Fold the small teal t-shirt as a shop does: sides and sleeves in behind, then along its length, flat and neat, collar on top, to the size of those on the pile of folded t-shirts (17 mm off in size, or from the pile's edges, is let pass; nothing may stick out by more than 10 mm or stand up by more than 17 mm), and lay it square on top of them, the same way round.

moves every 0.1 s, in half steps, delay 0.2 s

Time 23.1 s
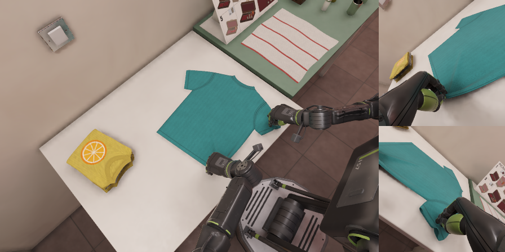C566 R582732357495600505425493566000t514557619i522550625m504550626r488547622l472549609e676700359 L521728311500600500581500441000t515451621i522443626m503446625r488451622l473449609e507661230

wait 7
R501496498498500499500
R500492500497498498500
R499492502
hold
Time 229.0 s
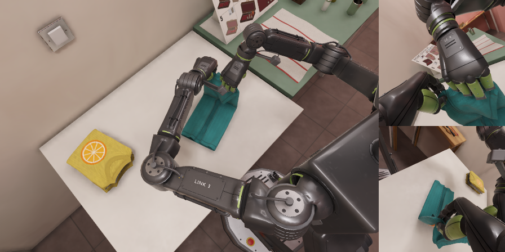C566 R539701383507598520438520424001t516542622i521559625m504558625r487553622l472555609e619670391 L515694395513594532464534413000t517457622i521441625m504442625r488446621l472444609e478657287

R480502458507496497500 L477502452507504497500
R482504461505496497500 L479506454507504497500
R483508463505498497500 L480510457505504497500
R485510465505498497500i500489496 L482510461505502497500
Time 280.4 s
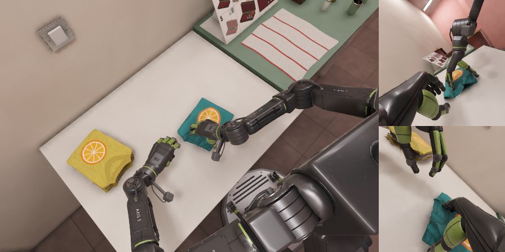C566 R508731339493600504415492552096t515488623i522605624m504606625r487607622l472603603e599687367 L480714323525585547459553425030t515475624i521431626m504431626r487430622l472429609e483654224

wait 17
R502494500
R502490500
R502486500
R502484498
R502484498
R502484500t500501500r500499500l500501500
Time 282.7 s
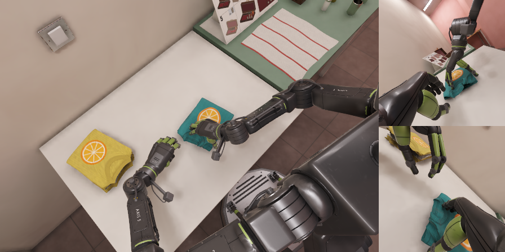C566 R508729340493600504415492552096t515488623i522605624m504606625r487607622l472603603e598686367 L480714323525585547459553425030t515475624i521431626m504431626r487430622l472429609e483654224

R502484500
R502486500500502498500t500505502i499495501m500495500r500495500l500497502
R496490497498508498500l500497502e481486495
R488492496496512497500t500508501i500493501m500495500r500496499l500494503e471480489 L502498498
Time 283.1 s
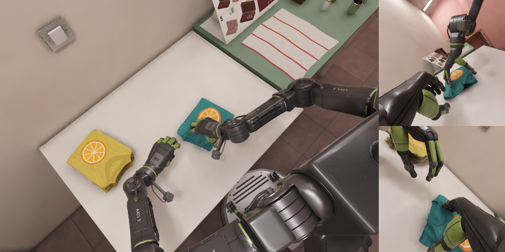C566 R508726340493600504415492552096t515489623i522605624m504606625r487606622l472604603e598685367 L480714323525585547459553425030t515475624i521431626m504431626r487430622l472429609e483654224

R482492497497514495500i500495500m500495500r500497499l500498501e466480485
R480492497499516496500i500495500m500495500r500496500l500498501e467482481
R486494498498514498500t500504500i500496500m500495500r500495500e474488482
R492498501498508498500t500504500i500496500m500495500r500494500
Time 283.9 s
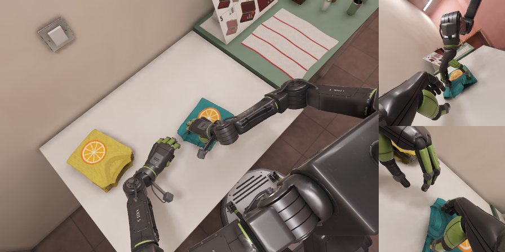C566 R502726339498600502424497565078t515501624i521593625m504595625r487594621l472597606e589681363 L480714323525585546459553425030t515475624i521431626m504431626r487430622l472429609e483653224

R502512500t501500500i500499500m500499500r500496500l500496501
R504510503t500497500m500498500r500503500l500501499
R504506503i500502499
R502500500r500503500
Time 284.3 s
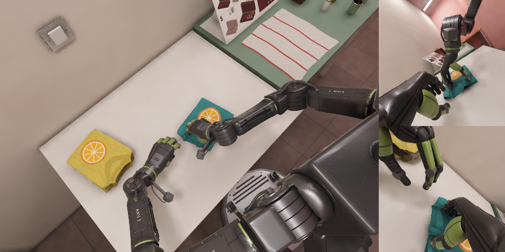C566 R502729339498600502424497565069t515507625i521590626m504593625r487588621l472589609e590682362 L480714323525585547459553425030t515475624i521431626m504431626r487430622l472429609e483653224

R502498498
hold
hold
R502502498502500502500
R504508499503500505500
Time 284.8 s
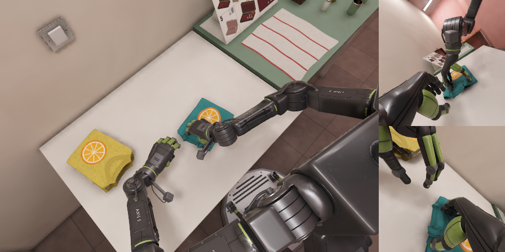C566 R502729340498600502424497565074t515503625i521591625m504592625r487592621l473589609e590682362 L480714323525585547459553425030t515475624i521431626m504431626r487430622l472429609e483653224

hold
Rt500497499i500502500m500502500r500502500l499506498
hold
R504500499t500494499i500504500m500504500r500504500l500506498
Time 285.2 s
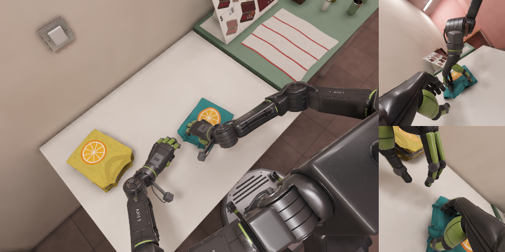C566 R502730339496600503424495565074t515503625i521591625m504592625r487592621l473590609e590683362 L480714323525585547459553425030t515475624i521431626m504431626r487430622l472429609e483653224

R507500497t500495500m500504500
Rt500494500i500504500m500505500r500504500l500503499
R504500499t500495500m500505500
R504500499t500495500i500504500m500506500r500504500l499504498
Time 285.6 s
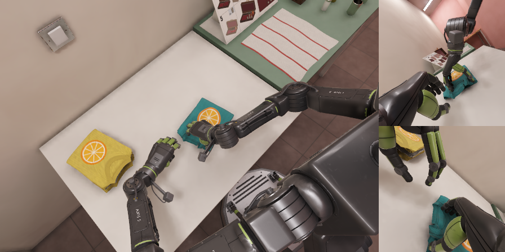C566 R503730339496600503424495565083t515497624i521595625m504596625r487596622l473595607e591683362 L480714323525585547459553425030t515475624i521431626m504431626r487430622l472429609e483653224

R507498497m500505500l500503499
R507498497t501496499i500504500m500506499r500504500l500503498
Rt501498499m500505499
R505498497i500503500m500506500r500504500l500503498
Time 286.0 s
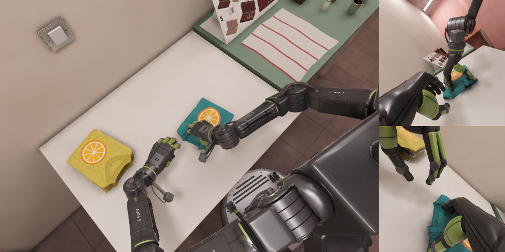C566 R503731338496600504424495565094t515491624i521600625m504602625r487600622l472599605e591683362 L480714323525585547459553425030t515475624i521431626m504431626r487430622l472429609e483653224

R507498497
R507498497t500498500i500503499m500505500r500504500l499506497
hold
R505498497
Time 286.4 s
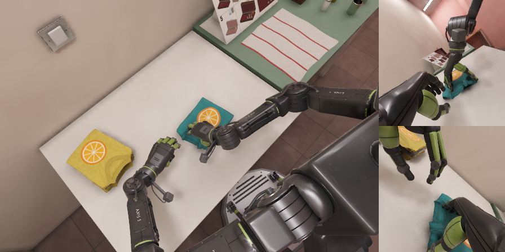C566 R504731338496600504424495565096t516490623i521603625m504607625r487604622l473599605e591684362 L480714323525585547459553425030t515475624i521431626m504431626r487430622l472429609e483653224

Rm500501500
Rm500499500
hold
Rm500498500
Rm500498501
Rm500498501
Rm500497501
R502496500496500497500
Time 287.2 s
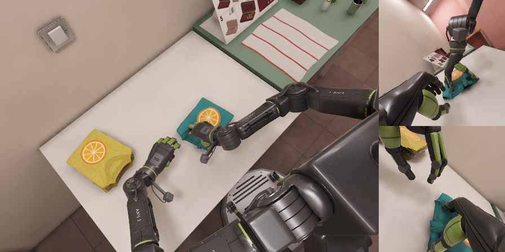C566 R504731338496600504424495565096t515488623i521602626m504607625r487606622l472604603e591684362 L480714323525585547459553425030t515475624i521431626m504431626r487430622l472429609e483653224

R502492500493500493500t500502501i500501500m500496500r500498500l500499501
R500490502490500488500t500505501i500499500m500498500r500494500l500496502
R497488504488500486500t500514503i500495501m500496500r500493500e481474503
R495490505490500488500t500522504i500489502m500493500r500493500l500496502e479468505
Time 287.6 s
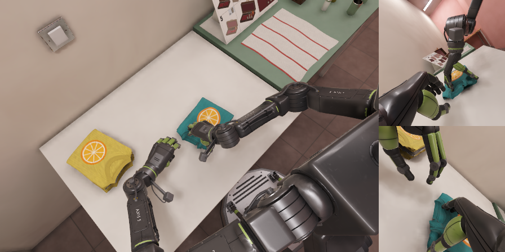C566 R504730338501600499424502565096t515490624i521602626m504605625r487604622l472602604e590683362 L480714323525585547459553425030t515475624i521431626m504431626r487430622l472429609e483653224

R493492505491502491500t500503500i500497500m500495500r500497500l500501500e480472501
R495494503493502493500i500500499m500495500r500498500l500501500e484482498
R495496503i500502499m500495500r500497500l501499501
R495498503500502500500i500499499m500495500r500496500l501496502
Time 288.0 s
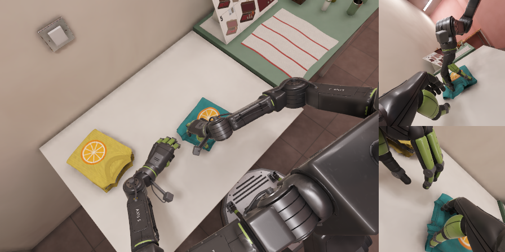C566 R503728339509599492425512565082t515500626i521595626m504599625r487598622l472601604e587677363 L480714323525585547459553425030t515475624i521431626m504431626r487430622l472429609e483653224

R497500504501502504500t499500499i500497500m500495500r500495500
R499502504507500507500t499503499m500496500r500497500l500496502
R502504502511500510500t500504500i500498500m500497500
R504504499510500512500t500504500l500497501
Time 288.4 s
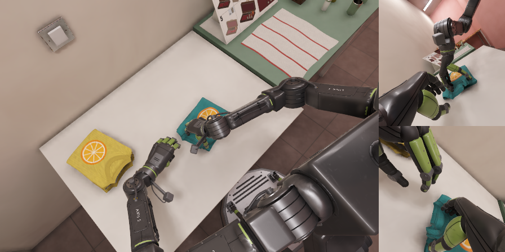C566 R502729340507600494425509566080t515498625i521593626m504593625r487593622l473596606e586677362 L480714323525585547459553425030t515475624i521431626m504431626r487430622l472429609e483653224

R506506499510500514500t500507501i500497500m500497500r500495500l500494502
R504506499510500514500t500515501i500493500m500495500r500494500
R504504499510500512500t501519500i500490500m500493500l500496501
R505502497509500507500t501514499r500496500l500497500
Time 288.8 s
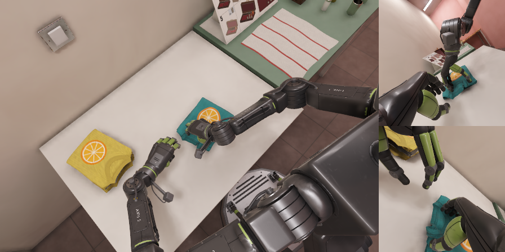C566 R501730340497600502425497566069t515506625i521589626m504590625r487589622l472590609e589680363 L480714323525585547459553425030t515475624i521431626m504431626r487430622l472429609e483653224

R504504499505500505500t500506499i500495500m500494500r500494500l500494500
Rt500503499i500495499m500492499r500489500l500490500
Rt500500499m500493500r500490500l500491500
Rm500494500r500492500l500493500
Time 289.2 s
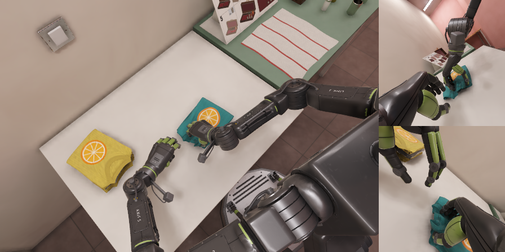C566 R502731340493600506425491566049t516518624i521581626m504584625r487583622l473584609e589680363 L480714323525585547459553425030t515475624i521431626m504431626r487430622l472429609e483653224

Rt500499500i500498500r500495500l500495500
Rm500497500
Rr500497500
Ri500499500m500498500l500498500
Rt500501500r500498500
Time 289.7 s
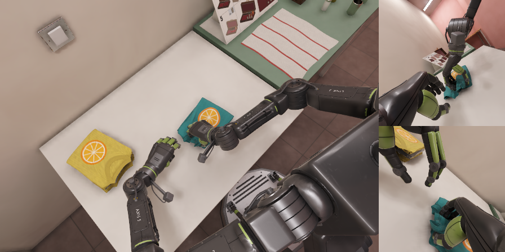C566 R501731340493600506425491566043t516518624i521576625m504576625r487572622l472574609e589680363 L480714323525585547459553425030t515475624i521431626m504431626r487430622l472429609e483654224

R504500499t499498501i500502501m500502501r500502500l500503501
R504500499498500498500t499490501i500510501m500510501r500512501l500513501
R504500499496500497500t500484500i500516500m500516500r500519500l500520498
Rt500495500i500501499m500503499r500506500l500511498
Rt500489499i500507499m500509499r500511499l500508497
R504498499t500489500i500506500m500509500r500508499l500505498
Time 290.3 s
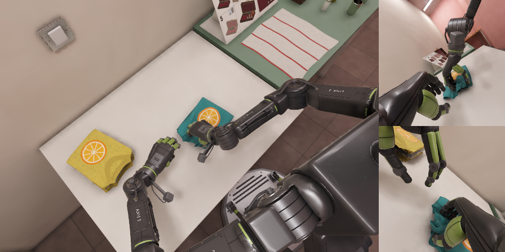C566 R502731339494600505425492566064t515508625i521588626m504587626r487585622l472589609e589681363 L480714323525585547459553425030t515475624i521431626m504431626r487430622l472429609e483653224

Rt500488499m500512499
Rt500491499m500504500
Rt500499500
Rt500502501i500501500r500501500l500501500
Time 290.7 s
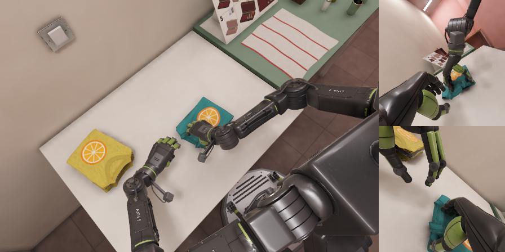C566 R502731339494600505425493566081t515498624i521593625m504595625r487593621l472595607e589681363 L480714323525585547459553425030t515475624i521431626m504431626r487430622l472429609e483653224

Rt500504501m500499500
Rr500501500
R504498499t500501500
Rt500498500i500503500m500502500r500503500l500502499
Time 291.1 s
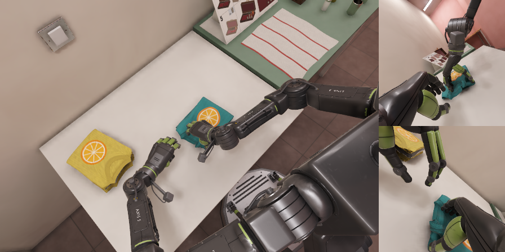C566 R502731339494600505425493566081t515498624i521594626m504595625r487594621l472596607e589681363 L480714323525585547459553425030t515475624i521431626m504431626r487430622l472429609e483653224

R504498499t500498500
R505498497500500498500t500497500i500504500m500504500r500504500l500503499
R507498497t500498500
R507498497t500497500i500503500m500504500r500504500l500504498
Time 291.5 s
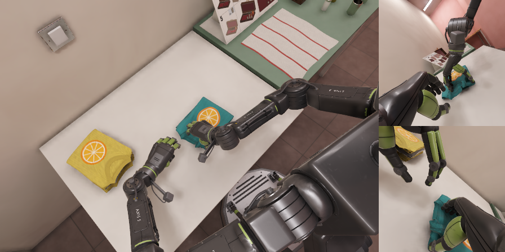C566 R502731339494600505425493566084t515497624i521597626m504596625r487597621l472597606e590681363 L480714323525585547459553425030t515475624i521431626m504431626r487430622l472429609e483653224

R507498497l500502499
R505498497t500497500i500502500m500503500r500504500l500503499
R505500497i500502500
R505498497t500497499i500503499m500503500r500503500l500502499
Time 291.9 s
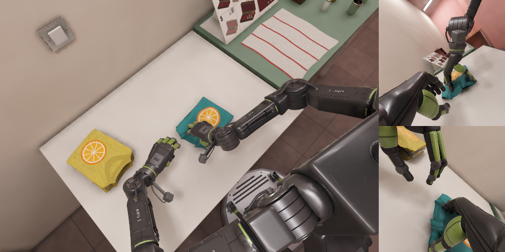C566 R503731338495600505425493566092t515494624i521600626m504600625r487601621l472600605e590681363 L480714323525585547459553425030t515475624i521431626m504431626r487430622l472429609e483653224

R507498497m500503500
R507498497t500496499i500503499m500504500r500503500l500504498
R507498497r500503500
R505498497m500503500
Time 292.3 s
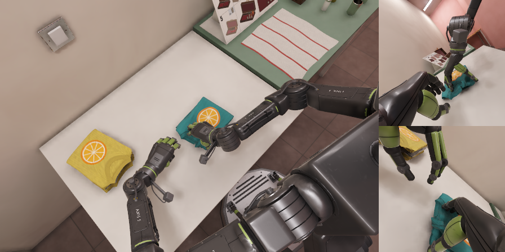C566 R504731338495600505425493566096t515490624i521600626m504604625r487604621l472602603e590681363 L480714323525585547459553425030t515475624i521431626m504431626r487430622l472429609e483653224

hold
Rm500501500
hold
hold
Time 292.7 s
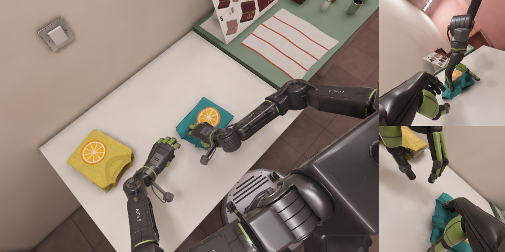C566 R504731337495600505425493566096t515488623i521606624m504607625r487607621l472604602e590681363 L480714323525585547459553425030t515475624i521431626m504431626r487430622l472429609e483653224

R504492501500498500500
R504486501498496500500t500501500i500499500m500499500r500496500l500498501
R502484500498496500500r501500500l499500500
R502482498500494500500t500504501i500497501m500496500r500497500l500498501 L502498498
R502480498500494500500t501500500i500501500m500499500r500502500l500502499e495486507 L503498496502502498500
R502480498498494500500r500501500
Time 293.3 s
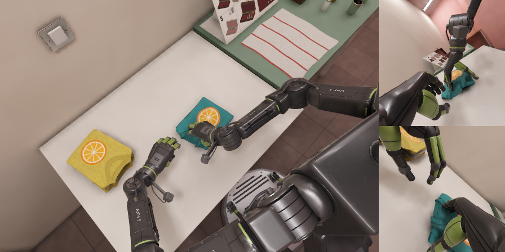C566 R504729337496600504423494564096t515489623i521604624m504606625r488605622l472602604e590680365 L480714323525585547459553425030t515475624i521431626m504431626r487430622l472429609e483653224

R502482500498494498500t500499500i500501500r500501500
R502482500500492498500i500499500 L504498499
R502482498500492500500
R502484500498492500500t500502501i500498501m500498500r500498500l500499501 L504498499
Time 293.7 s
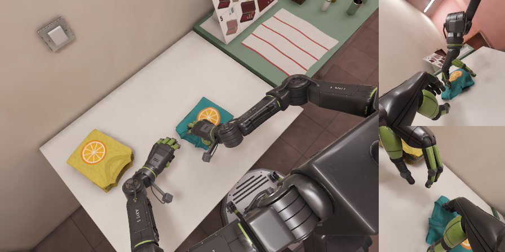C566 R504725337496600503420495560096t515489623i521605625m504605625r487606622l472603603e590678367 L480714322526584547459554426030t515475624i521431626m504431626r487430622l472429609e483654224

R502486500498488498500 L504500499502502500500
R502488500498484498500t500504501i500496501m500495500r500495500l500497502 L505500497
R501490504498478498500t500505501i500495501m500498500
R499490508496474497500t500505500i500495500m500495500r500496500 L506500499
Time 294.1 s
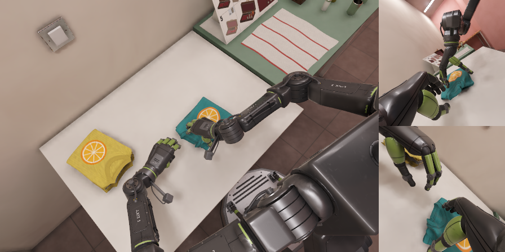C566 R504722337497600502416496555096t515490624i521603625m504604625r487604622l472602603e591677368 L480714322527584547459554427030t515475624i521431626m504431626r487430622l472429609e483654224

R496490512496472497500t500504500m500496500r500496500l500497502 L506500499
R496492516496470497500i500497499m500495500r500495500l500496502e509480524 L507500497500502498500
R495492519496468497500i500496499m500495500r500495500l500496502e507476523 L505500497502502498500
R493492521496468497500t500505499i500495500m500495500r500495500 L507500497
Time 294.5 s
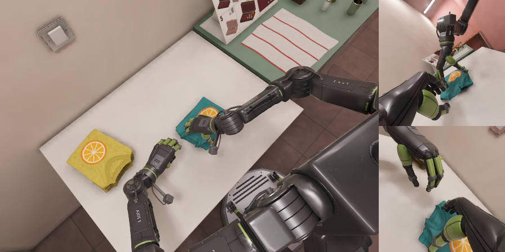C566 R504721339499600500408499538087t515495625i521597626m504598625r488599621l472599605e593674372 L481715322527584548459555427030t515475624i521431626m504431626r487430622l472429609e483654223

R490492525496468497500t500503499i500495500m500495500r500495500l500496502 L507500497
R492494525498468498500t500505500i500493500m500495500r500495500l500496502 L506502499502502500500t500501500l500499500
R492492527498468500500t500505500i500495500m500495500r500495500l500496502 L508502499502502498500
R490492527496468499500t500506500i500494500m500495500r500495500l500496501 L512504500505504497500i500499500m500499500
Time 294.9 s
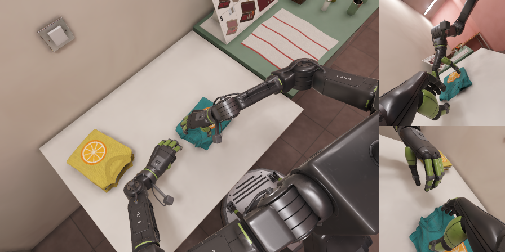C566 R501720343502600498401503515076t515501624i521592625m504593625r488593621l472595607e594670377 L481715321528583548458556428030t515475624i521431626m504431626r487430622l472429609e484655223

R490494527496468497500t500505500i500496500m500495500r500495500l500495501 L516508500505504497500
R490494525496468497500t500505500i500494500m500495500r500495500l500495500 L520510501505504497500r500499500
R492494523496466497500t500505500i500495500m500495500r500495500l500495500e483476495 L524512504507504497500
R493494519498466498500t500510500i500495500m500495500r500495500l500496500e479472493 L527516506507504497500t500501500l500499500
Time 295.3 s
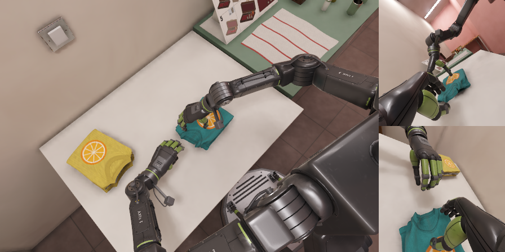C566 R499719349505600497401505490064t515506624i521584625m504586625r488586621l472588609e594667378 L483717322531581550458559431031t515476624i521430626m504430626r487430622l472428609e484657224

R493494517498468498500t500505500i500495500m500495500r500495500l500495500e476484484 L529516507505504497500
R496496512498470498500t500504500i500495500m500495500r500495500l500495500e475494480 L529516507505504497500i500499500m500499500
R499496508496470499500t500504500i500495500m500495500r500495500l500495500e475490480 L529514509507504497500
R499498504498472500500m500495500r500495500l500496500e475484480 L527514508505504497500r500499500
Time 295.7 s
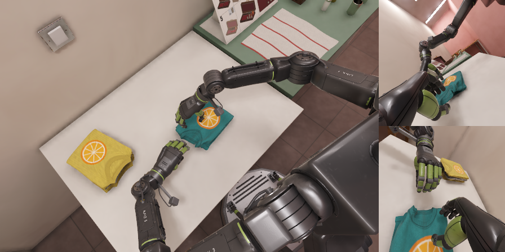C566 R497719354509600496406507466050t515514624i521578625m504580625r488580621l472582609e590662377 L489721323535578552457562435032t515476624i521430626m504430626r487429622l472427609e485663225

R502504502500480500500t500504500m500496500l500497500 L525512510505504497500
R502508498500488500500t500501500m500499500 L523512510505502497500t500501500
R504514499500492500500t500507499i500496500m500498500 L521510507504502499500
R504518499500492500500t500502500i500499500m500499500 L519506507504504499500
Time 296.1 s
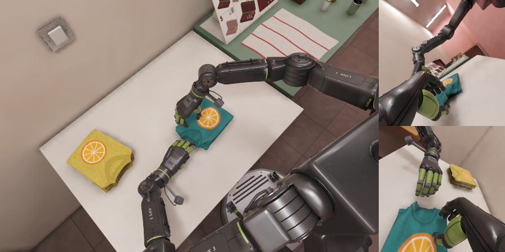C566 R496719356510599496415507448041t515518624i521574625m504574625r488575621l472577609e586660373 L494724325538575554457566439033t515477624i521429626m504429626r487429622l472427609e487668226

R504520501500492500500t500506499i500497500m500498500 L513502508504502499500
R502518500500494500500t500496500i500505500m500503500r500503500l500503500 L509502507502502498500
R502516498 L509500505
R504516499t500494501i500506500m500504500r500503500l500503500 L507498505
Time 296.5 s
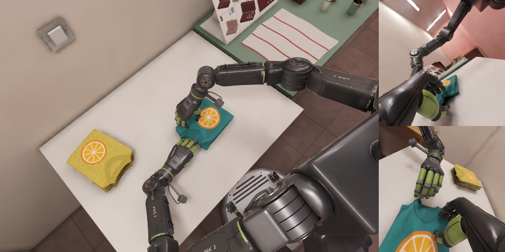C566 R496724356511599497418507443034t515523624i521571625m504573625r488574621l472576609e583663369 L498726327541572556457569442034t514477624i521429626m504429626r487428622l472427609e488673228

R504514499r500502500 L507498505
R504510499 L507498505
R502508500t500499500m500501500 L505498505
R502508500 L506498503
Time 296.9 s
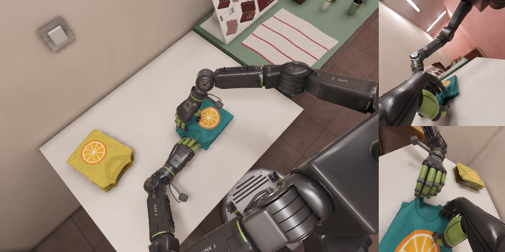C566 R496727355511599497419507442045t515517625i521577625m504577625r488577621l472579609e583664368 L499727328541572556457569442034t514477624i521429626m504429626r487428622l472427609e488674229

R502506498 L506498503
R504504499 L506498503
hold
hold
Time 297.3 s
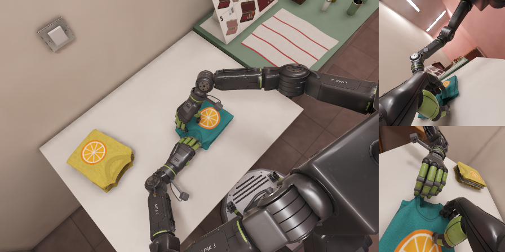C566 R496729356511599497419507442046t515516624i521577625m504577625r488578621l472579609e582665367 L500727329541572556457569442034t514477624i521429626m504429626r487428622l472427609e488674229

hold
L507498507t501502500i500498500m500498500r500498500l500498500
L512498514t501503500i500497500m500497500r500497500l500496500
L516496517502500500500
L518496517t500502500
